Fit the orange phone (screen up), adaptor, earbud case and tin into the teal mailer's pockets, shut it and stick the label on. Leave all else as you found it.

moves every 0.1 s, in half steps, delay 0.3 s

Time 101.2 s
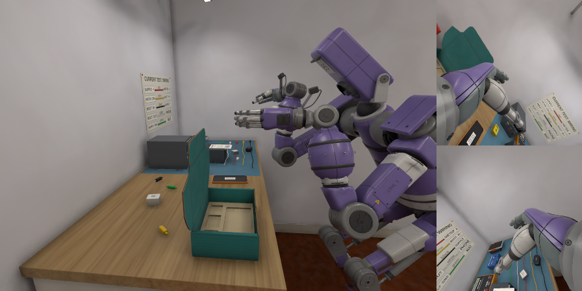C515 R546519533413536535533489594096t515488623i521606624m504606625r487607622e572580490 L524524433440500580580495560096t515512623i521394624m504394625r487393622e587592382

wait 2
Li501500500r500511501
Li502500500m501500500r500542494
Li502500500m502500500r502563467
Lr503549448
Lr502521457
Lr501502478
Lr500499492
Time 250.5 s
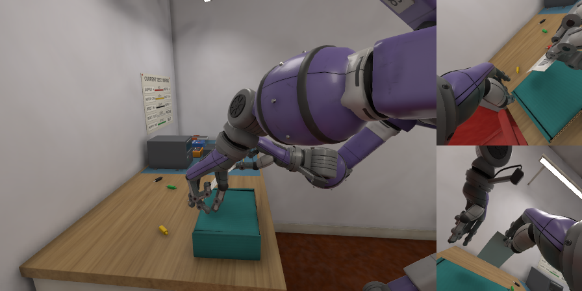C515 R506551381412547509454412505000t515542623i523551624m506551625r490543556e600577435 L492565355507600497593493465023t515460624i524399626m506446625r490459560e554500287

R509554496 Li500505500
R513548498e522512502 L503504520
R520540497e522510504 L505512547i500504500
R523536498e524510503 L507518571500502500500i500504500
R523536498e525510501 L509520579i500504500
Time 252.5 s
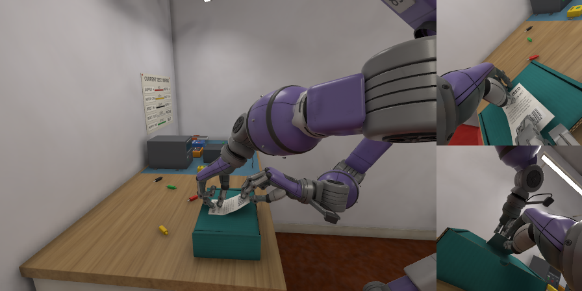C515 R514572379412547509453412505000t514540623i523553625m506553625r490543556e612584435 L494577382504600499593496464014t515462625i523422625m506444625r490459566e548507309

R511500499t501493500r500499505
R513500499t500497500i501502500r500499504
R511502499r500499504
R513500499t500500501 Lt500500499
R521500498t500502500 Lt500496498i500501501m500502499
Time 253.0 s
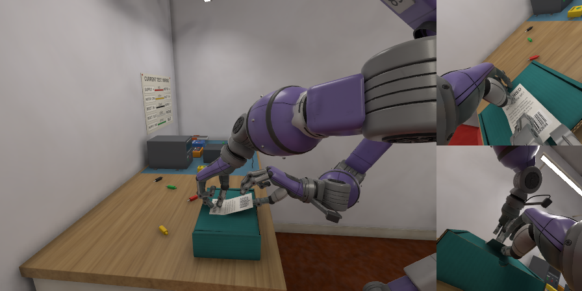C515 R515572379412547509453412505023t515525624i523563625m506564625r490542561e613584435 L494577382504600500593497464014t515463625i523423625m506444625r490459566e548507309

R526502497t500503500 Lt501488495i500505500m500506497r500500498
R528500496t500504500e515502504 Lt502481493i500505500m500508496r500500497
R519502499500502500500t500503500e509500505 Lt502483493i500506500m500507496r500500497
R508502500t500503500 Lt501488495r500500497
Lt499501500i500501501m499502499r500500497
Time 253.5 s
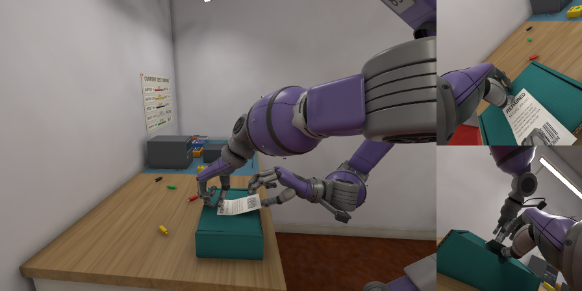C515 R521572379412547509453412505024t515525624i524564625m506564625r490541566e616585436 L494577382504600500593496464006t515458623i523427624m506447624r490459566e548507309

R498500499 Lt497511505i500496502m500497502r500500497
Lt497511504m500497502r500500497
Rt499501500 Lr500499498
Lt498503501i501498501
Rt499500500 Lt500493497i500502500m500504498r500499501
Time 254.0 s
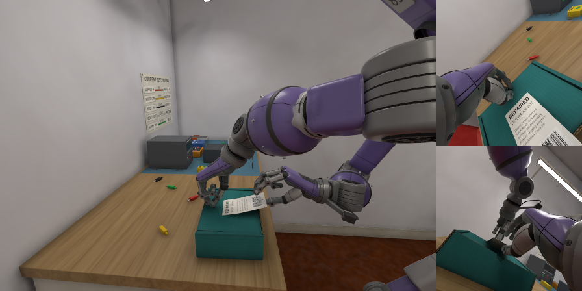C515 R524572379412547509453412505020t515529624i524564625m506564625r490541566e618585436 L494577382504600499593496464000t518450620i523428624m506449623r490459561e548507309

Lt502484493i500506499m499507496r500499500
Lm499507496r500499498
Rt500499500 Lt500494498i500503501m500504498
Lt498508504i500498502m501498502r500499498
Lt497513505i500497502m501495503r500499498
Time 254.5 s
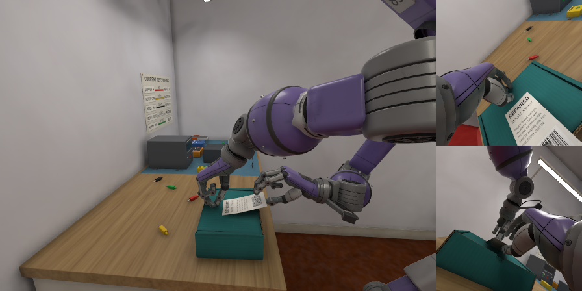C515 R524572379412547509453412505020t514529624i524564625m506564625r490541566e618585436 L494577382504600499593496464000t517452621i523427623m506447624r490458559e548507309

Rt501500500 Lm500496502r500501501
Lr500501502
Lt498503501r500501503
Lt500493497i500502500m500503498r500501502
Lt502485493i500506500m500507496r500500501
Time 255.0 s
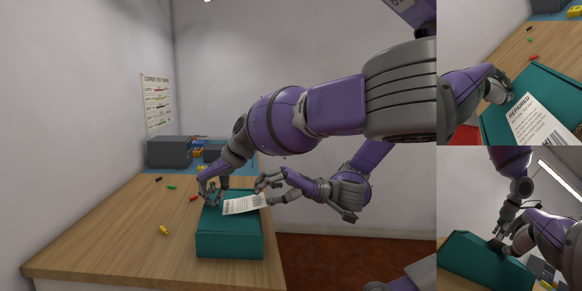C515 R524572378412547509453412505021t515528625i524564625m506564625r490541566e618585436 L494577382504600499593496464003t517455622i523427624m506447624r490457556e548507309

Lt502485493i500507500m499507496r500499498
Lt500492497i500504501m499505498
Lt498505503i500499502m500499501r500499498
Rt500500499 Lt497512505i500497501m501495502r500499498
Lm501496502r500501500
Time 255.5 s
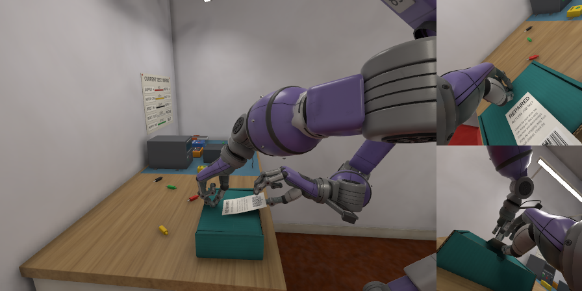C515 R524572379412547509453412505021t515528625i524564625m506564625r490541566e617585436 L494577382504600499593496464000t518448619i523428624m506449623r490458559e548507309

Lr500501502
Lr500501503
Lt499498499i500500501m500501499r500501503
Rt500500501 Lt501489496i500504501m499505498r500501501
Lt502484493i500507500m499507496r500500499
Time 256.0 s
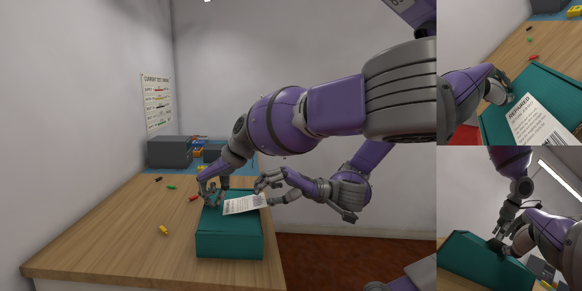C515 R524572379412547509453412505021t515528624i524564625m506564625r490541566e618585436 L494577382504600499593496464005t516456623i523427624m506447624r490458557e548507309

Lr500499498
Lt499499500i500502501m500502499r500499497
Lt497513505i500497502m501496503
Lt497513505m501495503
Lr500500501
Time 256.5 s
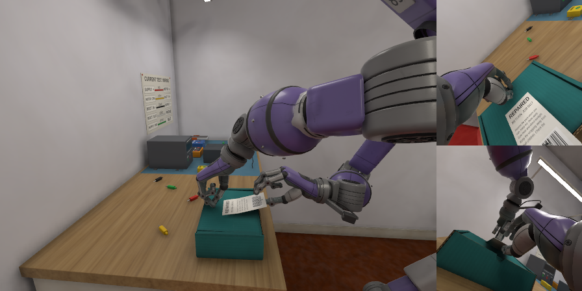C515 R524572379412547509453412505021t515528625i524564625m506564625r490541566e617585436 L494577382504600499593496464000t518446618i523428624m506450622r490458558e548507309

Lr500501503
Lt499498499i500500501m500501499r500501503
Lt501489495i500504500m499505497
Lt502484493i500507500m499508496r500499499
Lr500499498
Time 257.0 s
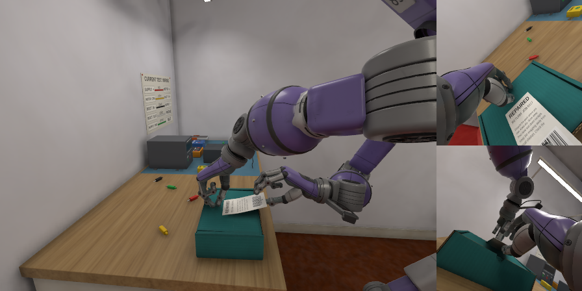C515 R524572379412547509453412505021t515528625i524564625m506564625r490541566e618585436 L494577382504600499593496464006t516458623i523427624m506446625r490458558e548507309

Lt499499500i500502501m500502499r500499497
Lt497512505i500497501m501496502
Lr500500499
Lr500501502
Lm500497501r500501503
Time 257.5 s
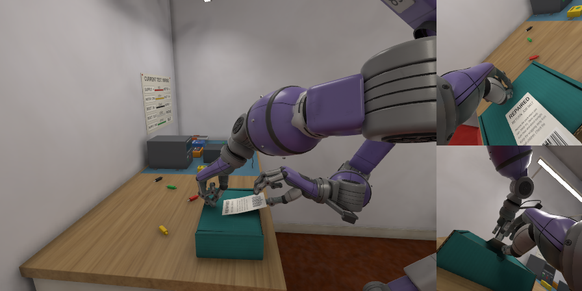C515 R524572379412547509453412505021t515528625i524564625m506564625r490541566e617585436 L494577382504600499593496464000t518446618i523429624m506451622r490457557e548507309

hold
Lt500494498i500501501m499502499r500500502
Lt501486494i500505500m499506497r500500501
Lt502484493i500507500m500508496r500499498
Rt499500499 Lt501490495i500505500m500506497
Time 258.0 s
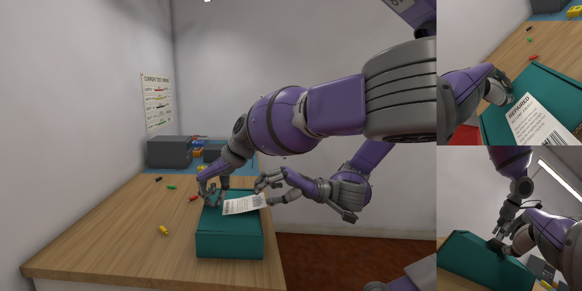C515 R524572379412547509453412505021t515528625i524564625m506564625r490541566e618585436 L494577382504600499593496464006t516458623i523427624m506446624r490458559e548507309

Lt499503501i500500501m500501500r500499497
Lt497511505i500497502m500496502r500499498
Lt497511504i500497501r500501500
Lr500501502
Rt501500501 Lt498504501r500501503
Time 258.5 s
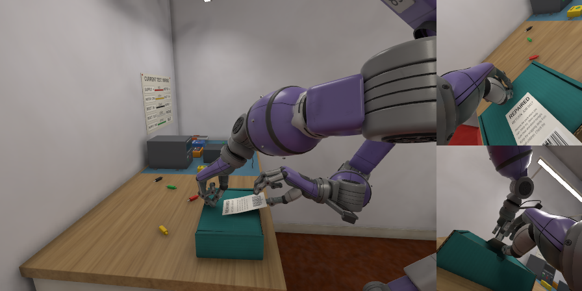C515 R524572379412547509453412505021t515528624i524564625m506564625r490541566e617585436 L494577382504600499593496464000t518447619i523428624m506450623r490457558e548507309

Lt500495498i500501501m500503499r500501503
Lt501486495i500505501m500507497r500500501
Lt502484493i500507500m499508496r500499498
Lt501490495i500505500m499505497r500499497
Lt499502500i500500501m500501499
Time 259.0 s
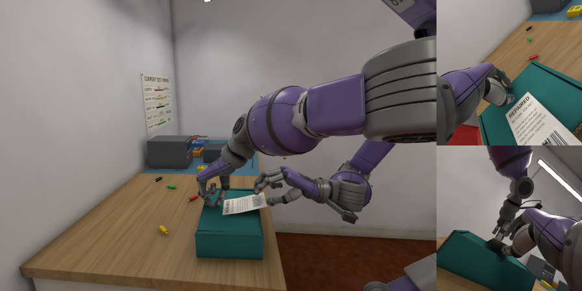C515 R524572379412547509453412505021t515528624i524564625m506564625r490541566e617585436 L494577382504600499593496464005t515457623i523427624m506446624r490458559e548507309

Lt497512505i500497502m501496502r500499498
Lr499500500
Lr500501502
Lr500501503
Lt500495498i500501501m500502499r500501503
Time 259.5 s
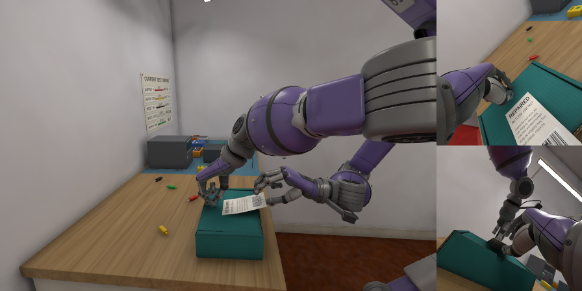C515 R524572379412547509453412505021t515528625i524564625m506564625r490541566e617585436 L494577382504600499593496464000t518450620i523428624m506450623r490457556e548507309

Lt501486494i500505500m499506497r500500501
Lt502484493i500507499m499507496r500500499
Lt501490496i500505500m499506497r500499497
Lt498504501i500500501m501500500
Lt497513504i500496501m501495502r500499498
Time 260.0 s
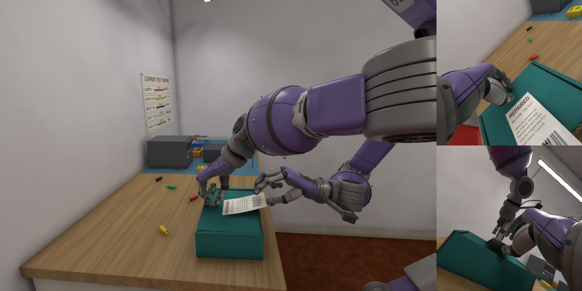C515 R524572379412547509453412505021t515528625i524564625m506564625r490541566e618585436 L494577382504600499593496464001t516454622i523428624m506447624r490458560e548507309

Lt497512504r501500500
Rt500500499 Lm500496502r500501502
Lt498504502r500501503
Lt500496499i500501501m500502499r500501503
Lt501487495i500505501m500506497r500500501
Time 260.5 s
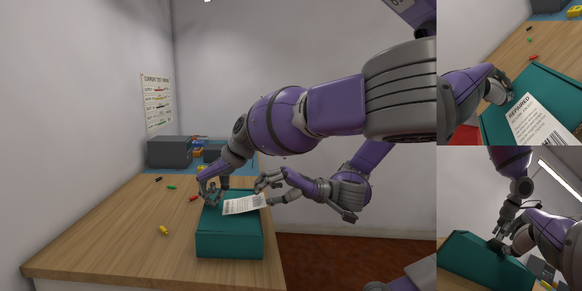C515 R524572378412547509453412505021t515528625i524564625m506564625r490541566e618585436 L494577382504600499593496464001t517454621i523427624m506448623r490457556e548507309

Lt502484493i500507500m499508496r500499499
Rt500500501 Lt501489495i500506500m499506497r500499497
Lt499501500i500501501m500502499
Lt497512504i500497501m501496502r500499498
Lt497511504r500500499
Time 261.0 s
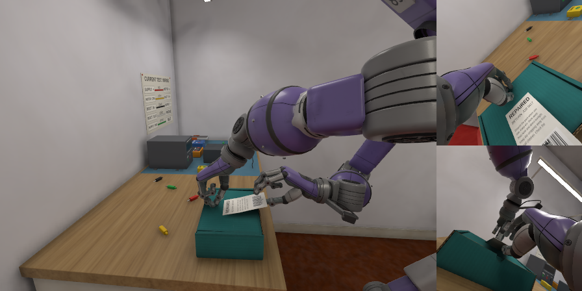C515 R524572379412547509453412505021t515528624i524564625m506564625r490541566e617585436 L494577382504600499593496464000t517451621i523428624m506448624r490458559e548507309

Lm500496502r500501502
Lt498505502
Lt499500501m499500500r500501503
Lt501491497i500503501m500504498
Lt502484493i500507500m500508496r500500499
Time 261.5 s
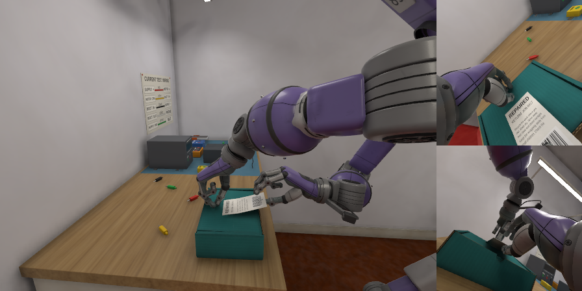C515 R524572378412547509453412505021t515528625i524564625m506564625r490541566e618585436 L494577382504600499593496464004t516456622i523427623m506447624r490458557e548507309

Rt499501500 Lr500499498
Lt500495498i500503501m500504498r500499497
Lt497508503i500498501m500498501
Lt497511505i500497502m500496502
Lr500500501
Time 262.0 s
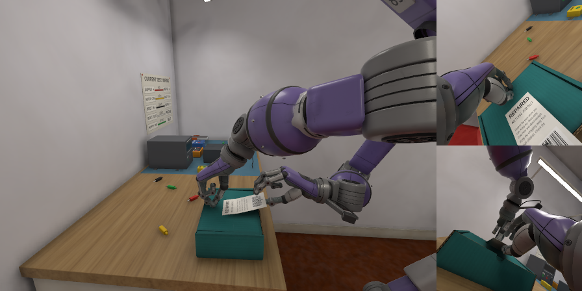C515 R524572379412547509453412505021t515528625i524564625m506564625r490541566e617585436 L494577382504600499593496464000t518447619i523428623m506450623r490458558e548507309

Rt501499499 Lt498507502r500501502
Lt499502500i500499501m500499500r500501503
Lt500492496i500503500m500504498
Rt500499500 Lt501484493i500507500m499507496r500499500
Lr500499498
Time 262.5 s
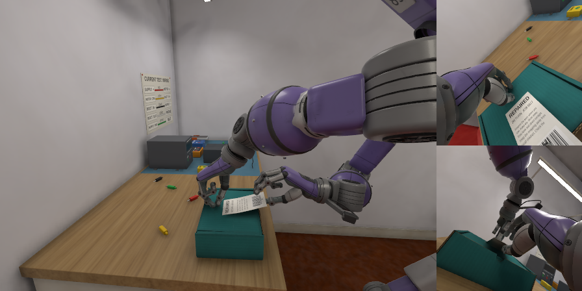C515 R524572378412547509453412505020t514529624i524564625m506564625r490541566e618585436 L494577382504600499593496464005t516457623i523427624m506447624r490458557e548507309

Rt500500501 Lt500495498i500503500m500503498r500499497
Lt498509504i500498501m501497502
Lt497513505i500497501m501495502
Lm500496502r500500501
Lr500501502
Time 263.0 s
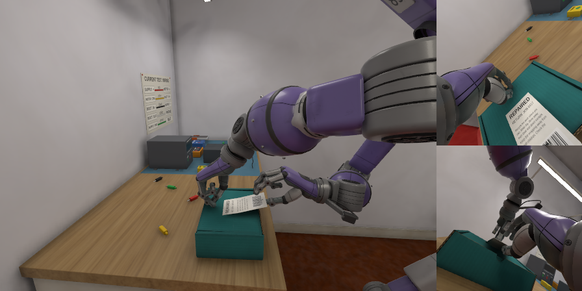C515 R524572379412547509453412505021t515528624i524564625m506564625r490541566e617585436 L494577382504600499593496464000t518445618i523429624m505451622r490457557e548507309

Lt499501500i500499501r500501503
Lt500491497i500503501m500504498
Lt502484493i500507500m500508496r499500500
Lr500499498
Lt500495498i500503501m500504499
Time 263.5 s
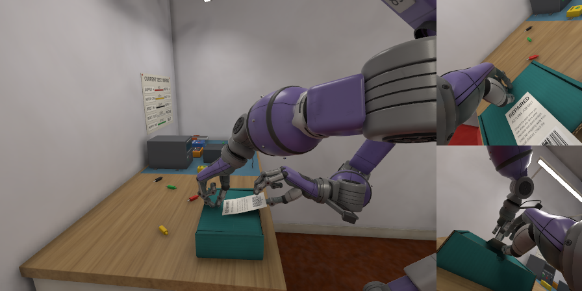C515 R524572379412547509453412505021t515528625i524564625m506564625r490541566e618585436 L494577382504600499593496464006t516457623i523427624m506446624r490458558e548507309

Lt497508503i500498501m500498501r500499498
Lt497511505i500497502m500496502
Lt497509503i500497501r500501501
Lr500501502
Rt500500499 Lt499501500i500499501m500499500r500501503
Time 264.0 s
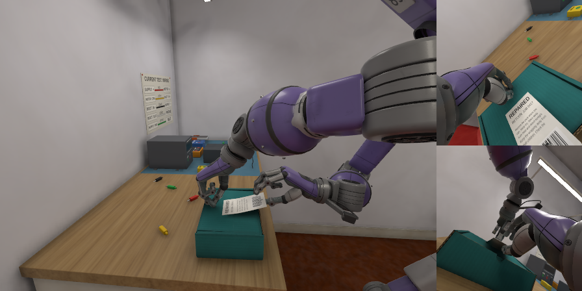C515 R524572379412547509453412505021t515528625i524564625m506564625r490541566e617585436 L494577382504600499593496464000t518449620i523428624m506450623r490457557e548507309

Lt500492497i500503501m499504498
Lt502484493i500507500m499508496r501500500
Lr500499498
Lt500496498i500503500m500503498
Rt500500501 Lt498509504i500498501m501497501r500499498
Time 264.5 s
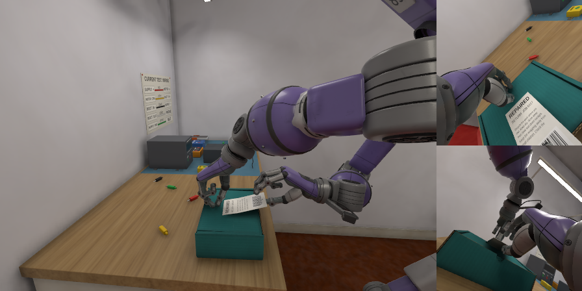C515 R524572379412547509453412505021t515528624i524564625m506564625r490541566e618585436 L494577382504600499593496464004t516455622i523427624m506447624r490458559e548507309

Lt497513505i500497501m501495502r500500498
Lr500501500
Lr500501502
Lm500498501r500501503
Lt500494498i500502501m500503499
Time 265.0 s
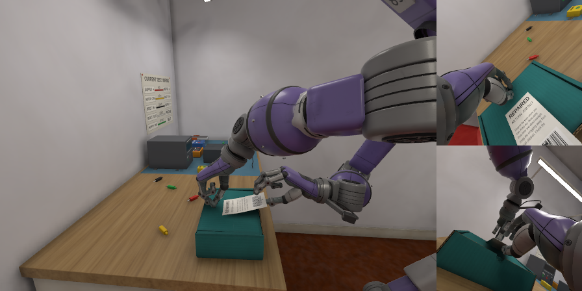C515 R524572379412547509453412505021t515528624i524564625m506564625r490541566e617585436 L494577382504600499593496464000t518451621i523427624m506450622r490457557e548507309

Lt501486494i500506500m499506497
Lt502484493i500507500m499507496r500499499
Lt501491497i500505501m499505498r500499497
Lt498504502i500500501m500500501
Lt497512505i500497502m501496503r500499498
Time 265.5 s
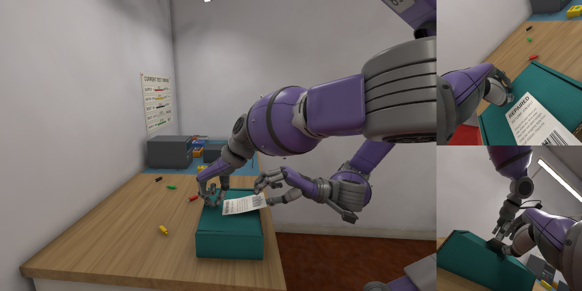C515 R524572379412547509453412505021t515528625i524564625m506564625r490541566e617585436 L494577382504600499593496464001t516454621i523428623m506447624r490458559e548507309

Lm501496502r500500501
Rt500501499 Lr500501502
Lr500501503
Lt499499499i500500501m500501499r500501503
Lt501490496i500504500m499505497r500500501
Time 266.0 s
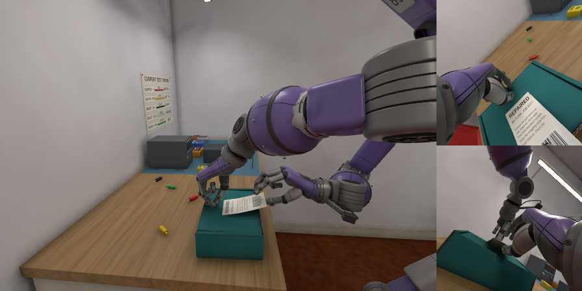C515 R524572378412547509453412505021t515528625i524564625m506564625r490541566e617585436 L494577382504600499593496464000t517453622i523427624m506448624r490457556e548507309

Rt500499500 Lt502484493i500507500m499507496r500500499
Lt501487495i500506500r500499497
Rt500499501 Lt499500500i500501501m500501500
Lt497513505i500497502m501495503r500499498
Li500497501
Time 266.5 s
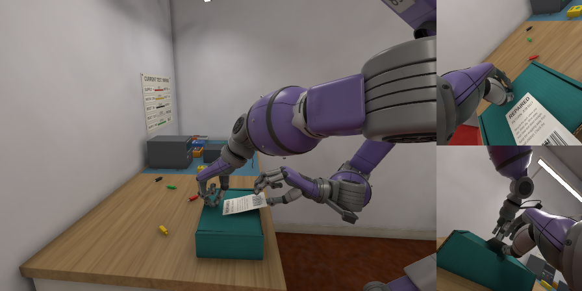C515 R524572379412547509453412505020t515529624i524564625m506564625r490541566e617585436 L494577382504600499593496464000t517450621i523428624m506448623r490458559e548507309

Lr500501501
Lr500501503
Lt500496499i500501501m500502499r500501503
Lt501488495i500504501m499506497
Lt502484493i500507500m499508496r500500499
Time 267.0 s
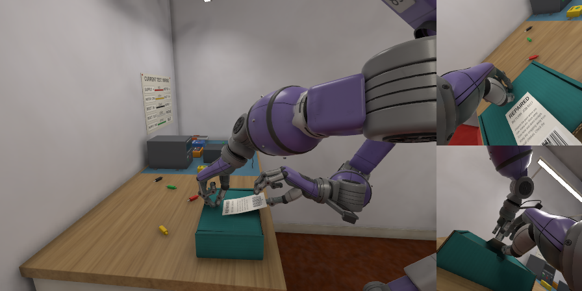C515 R524572378412547509453412505021t515528625i524564625m506564625r490541566e618585436 L494577382504600499593496464005t516457623i523427624m506446625r490457557e548507309

Lt501488494i500506500m499506497r500499497
Lt499501500i500501500m500501499
Lt497512505i500497501m501495502r500499498
hold
Lr500501502
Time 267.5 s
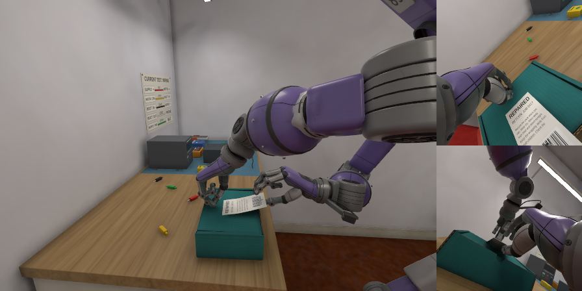C515 R524572379412547509453412505021t515528625i524564625m506564625r490541566e617585436 L494577382504600499593496464000t518447619i523429624m505450623r490458559e548507309

Lr500501503
Lt499497498i500501501m500502499r500501503
Lt501488495i500504501m499506498
Lt502485493i500507500m499508496r500500499
Lt501492497i500504501m500504498r500499497
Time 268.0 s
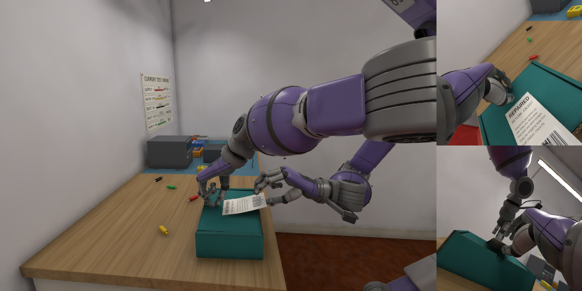C515 R524572379412547509453412505021t515528625i524564625m506564625r490541566e618585436 L494577382504600499593496464006t516457623i523427624m506446624r490458558e548507309

Rt500501499 Lt498505502i500499501m501499500
Lt497511504i500497501m501496502r500499498
Lr500500501
Lr500501502
Rt500499500 Lm500498501r500501503
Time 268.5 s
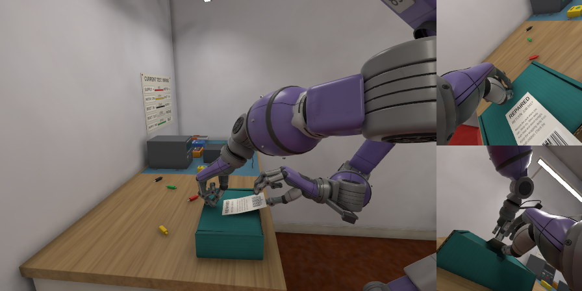C515 R524572379412547509453412505021t515528624i524564625m506564625r490541566e617585436 L494577382504600499593496464000t518448620i523428624m506450623r490457557e548507309

Rt500498501i500498500m500498500 L505526495t499497499i500501501m500501499
Ri500495500m500495500 L505508495t501489496i500504501m499505497e501494502
Ri500495500 L506486493t502484493i500507500m499507496r500500499e502482501
Ri500495500m500495500 L504474478t501489496i499507500m499506498r500499497e505476483
Ri500495500m500495500 L499464460t499502501i500498500m500501500
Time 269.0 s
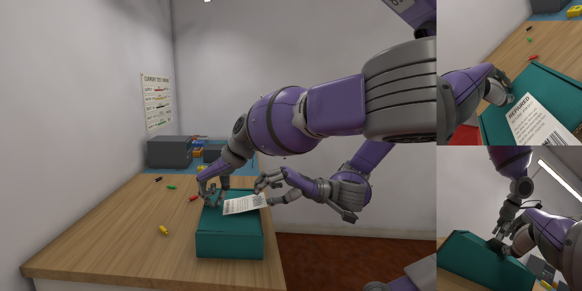C515 R524572379412547509453412505021t515528624i524564625m506563625r490541566e618585436 L494577382504600499593496464005t516457623i523427624m506447624r490458559e548507309

Ri500494500m500495500 L498470441t497512505i501493501m501496502r500499498
Ri500494500m500495500 L498480435t497516505i501501501m501494502r500503509
Ri499495500m500495500 L496484434500498500500t497513504i501502501
R500500500t501512497i498496498m500497498r500500499 L497488437i500504500
R496488501t502527491i497490495m499492494r500500497 L499492458i500505500m500499501
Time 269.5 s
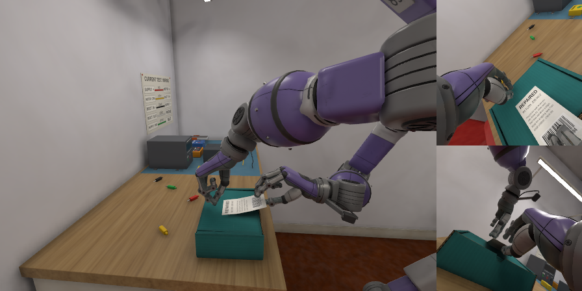C515 R524572379412547509453412505013t515527625i524556626m506555625r490541566e618585436 L495571374506600497593493464000t518450621i523429625m506450623r490457556e550502302

R489474503500498500500t505538482i496485491m498486490
R484466506t505534480i496484490m498485490r500500497 Li500505500
R484466506t505534481i495481490m498483490r500500497 Li500505500
R479468502 Li500505500
R474472503r500500497 Li500505500
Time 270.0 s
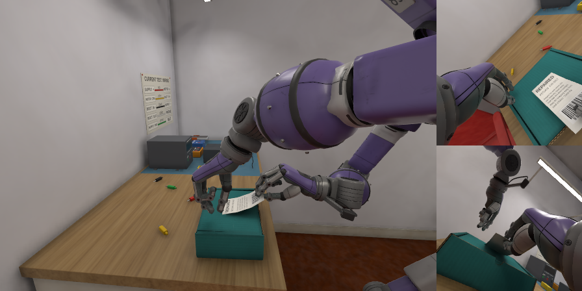C515 R523570379412547509453412505000t516538622i523549624m506549623r490541564e616584436 L494568361506600498593493465009t515462624i524434625m506444625r490460566e553501291

R467476505i495480489e468488501 Lt500499500i500501500
R461480506r500501497 Lt501500500i500503500e502492501
R459482505 Lt501500500
R464484502 Lt500501500
R477490502r500501498 Lt499500500
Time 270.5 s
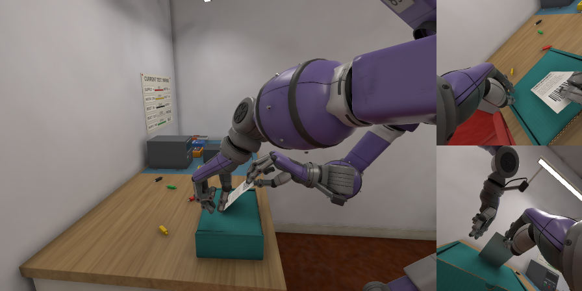C515 R517561380412547509453412505000t516540622i522549624m506548623r490541560e610582436 L494569361506600497593493465005t515463625i524441625m506444625r490460566e553501291

hold
hold
hold
R504520499500498500500
R509538498501496502500 L499502504
